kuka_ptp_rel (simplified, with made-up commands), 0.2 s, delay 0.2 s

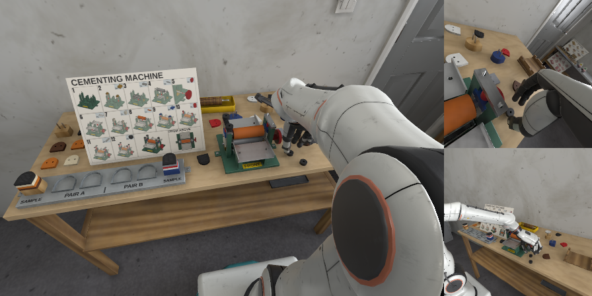R joints 16 -8 126 -51 48 56, 505 -202 53, 1 1 -100, 51 -86 0, 38, tips 21 37 176, 34 96 178, 9 96 177, -14 57 94, -30 55 84. Torso joints 320. Base. Head -10 46. Camera 20 142 588, 69 -12 -72, -17 -99 0

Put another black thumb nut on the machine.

PTP_REL {A1 -0.01, A2 0.50, A3 0.73, A4 -0.77, A5 -1.08, A6 1.65}
